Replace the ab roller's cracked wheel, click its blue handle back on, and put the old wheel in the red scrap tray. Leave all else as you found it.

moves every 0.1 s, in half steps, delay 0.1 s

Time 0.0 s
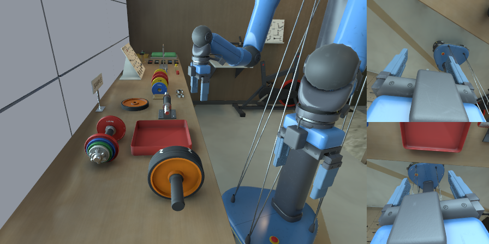C526 R516573469500600500468500595094e576539515 L558574341500600500468500595094e607536400

hold
B502500501
B507501502
B514502504
B520503507
B525503509
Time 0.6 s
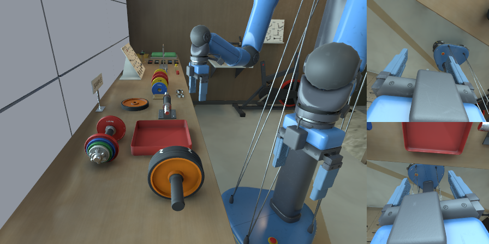C526 R512573466500600500467500594094e571539512 L556573338500600500466500594094e604536398

B529504510
B532504511
B533505511
B532504511
B530504510
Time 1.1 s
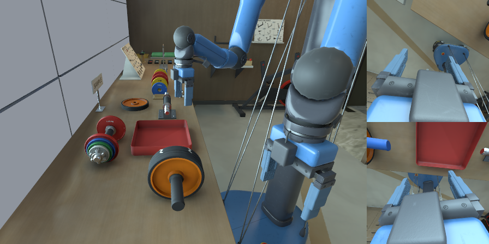C526 R496573452500600500463500593094e554539501 L545574326500600500463500593094e592536388

B526503509
B521503508
B516502506
B510502503
hold
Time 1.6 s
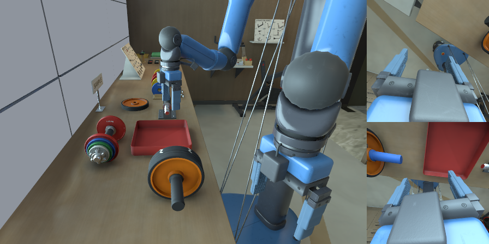C526 R487573443500600500460500592094e544539494 L539574319500600500460500592094e584536382

hold
hold
hold
hold
hold
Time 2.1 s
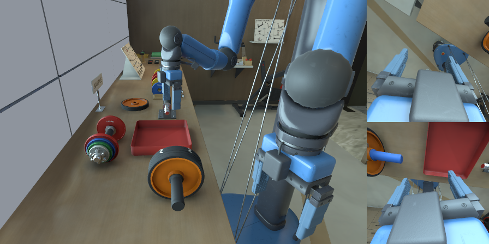C526 R488573444500600500460500592094e544539494 L540574319500600500460500592094e584536383

hold
hold
hold
hold
R501504502 L501502502
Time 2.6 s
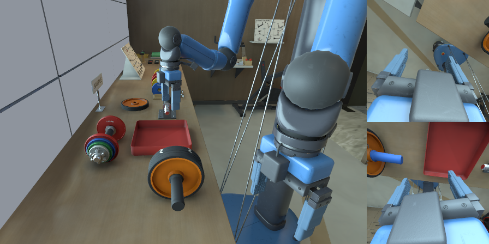C526 R487573444500600500460500592094e544539494 L540574319500600500460500592094e584536382

R500514500e500514500 L500514500e500514500
R500528500e500532500 L500530500e500532500
R499540498e500542500 L500542500e500542500
R499550498e501542502 L499550498e501542502
R500548500e503540501 L500548500e501540502
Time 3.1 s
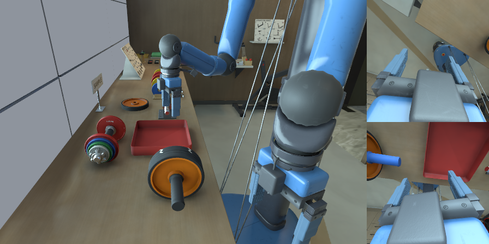C526 R487582444500600500460500592094e544547494 L540583319500600500460500592094e584544383

R501542502e501540502 L501540502e501540502
R501538502e500540500 L501536502e500540500
R500540500e500540500 L500540500e500540500
R500538500e500540500 L500540500e500540500
R500538500e500540500 L500540500e500540500
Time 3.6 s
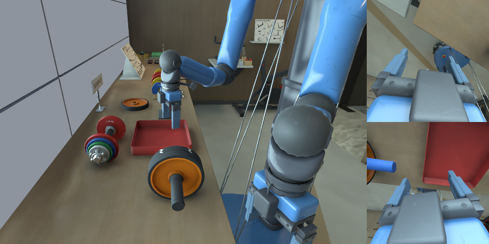C526 R487594444500600500460500592094e545558494 L540595319500600500460500592094e585555383

R500538500e500540500 L500538500e500540500
R500540500e500540500 L500538500e500540500
R500536500e500540500 L500534500e499540498
R500524500e497538497 L500524500e499538498
R500510500e497522499 L500510500
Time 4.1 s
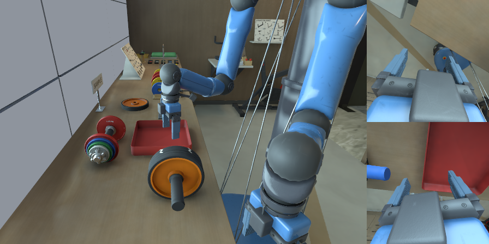C526 R487604444500600500460500592094e544569494 L540605319500600500460500592094e584566383

hold
hold
hold
hold
L491496511500496506497
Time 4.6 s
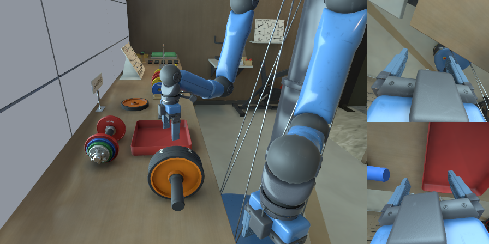C526 R487604444500600500460500592094e544570494 L540605319500600500460500592094e584566382

L483490523498490513491
L477482531500482519500
L475474538506478523486
L477468538509476526500
L480468534511476526495
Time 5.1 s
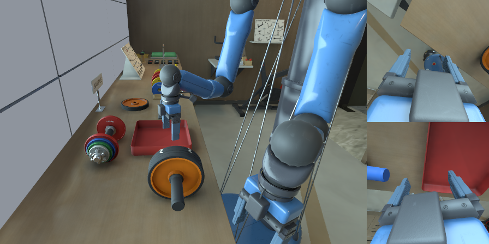C526 R487604444500600500460500592094e544570494 L534599328481598501446488583080e588569388

L481468532513476525500
L481468532517476524495
L481470532520478521500
L483472531522480520495
L483472529524480519500
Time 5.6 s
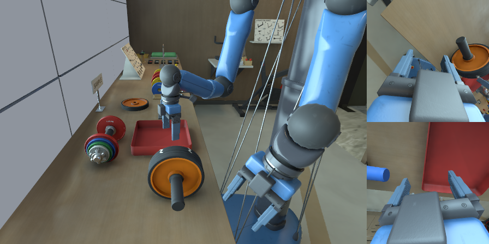C526 R487604444500600500460500592094e544570494 L529590337460591511434463566065e592570392

L481474530525480517496
L479478532529482515500
L480482534531484515497
L478486533531488510500
L476490534534490507500
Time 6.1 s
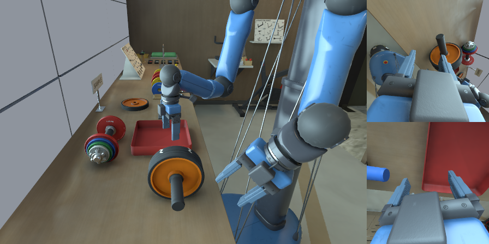C526 R487604444500600500460500592094e544570494 L523584346445580526432440541058e593571393

L476494534535490505500
L475498532537492502500
L473504533536496500500
L475510532535498496500
L474514530536500494500
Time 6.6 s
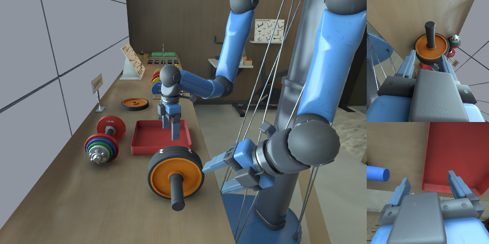C526 R487604444500600500460500592094e544570494 L516585355443567548430430514058e591570391

L474516528536502494500
L472520529536504494500
L470524529533506493500
L472524524525508493500
L479522520517508494500
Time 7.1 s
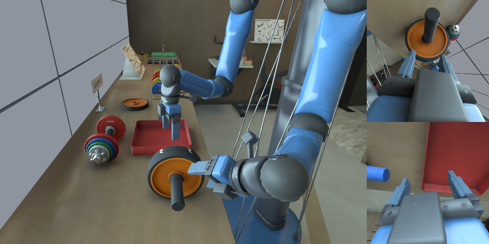C526 R487604444500600500460500592094e544570494 L508591363450552569425434495058e586568386

L489514512509506497500
hold
hold
hold
L486518509
